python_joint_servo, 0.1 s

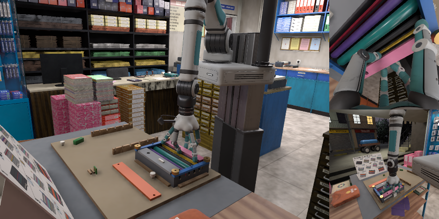R joints -44 45 128 1 7 -157, 326 259 66, 0 1 -100, -94 -34 0, 33, tips 0 -25 147, 99 -32 141, 14 20 147, -14 20 147, -89 -29 145. Torso joints 886. Base. Camera 689 1080 485, -30 -91 -27, -95 31 2
arm.servo_j([-0.768, 0.788, 2.227, 0.025, 0.119, -2.746])
arm.gripper.move(0.033)
arm.move_thumb(0.000, -0.025, 0.147)
arm.move_index(0.099, -0.032, 0.141)
arm.move_middle(0.014, 0.020, 0.147)
arm.move_ring(-0.014, 0.020, 0.147)
arm.move_little(-0.089, -0.029, 0.145)
torso.move(0.886)
base.move(0.000, 0.000, 0.000)

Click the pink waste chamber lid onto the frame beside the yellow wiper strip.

arm.gripper.move(0.042)
arm.move_thumb(0.000, -0.030, 0.146)
arm.move_index(0.105, -0.034, 0.136)
arm.move_middle(0.016, 0.023, 0.146)
arm.move_ring(-0.018, 0.024, 0.146)
arm.move_little(-0.101, -0.033, 0.138)
